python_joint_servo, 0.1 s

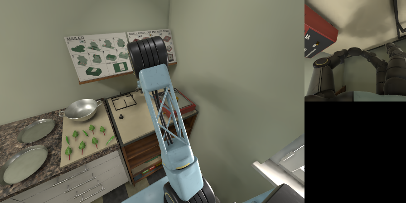R joints -4 33 -17 95 -17 26 -43, 866 -202 130, 42 -35 -84, 66 75 1, 36, tips 0 -32 175, 30 95 176, 0 27 178, -30 94 176. Torso joints 471. Camera 17 165 724, 70 -35 -63, -45 -89 0
arm.servo_j([-0.068, 0.578, -0.302, 1.649, -0.301, 0.452, -0.749])
arm.gripper.move(0.036)
arm.move_thumb(0.000, -0.032, 0.175)
arm.move_index(0.030, 0.095, 0.176)
arm.move_middle(0.000, 0.027, 0.178)
arm.move_ring(-0.030, 0.094, 0.176)
torso.move(0.471)

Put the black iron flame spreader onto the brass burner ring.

arm.servo_j([-0.021, 0.488, -0.296, 1.733, -0.307, 0.449, -0.802])
arm.gripper.move(0.021)
arm.move_thumb(0.000, -0.018, 0.172)
arm.move_middle(0.000, 0.006, 0.171)
